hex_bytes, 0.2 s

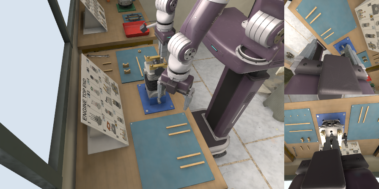R 84 492 689, 0 100 0, 33 0 -94, 9. L 104 505 419, 0 100 0, -83 0 56, 94. Base. Camera 787, -2 75 66, 100 2 0

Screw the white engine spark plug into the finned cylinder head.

7FB8068108157E77DDEE7800800800800800800002800800800
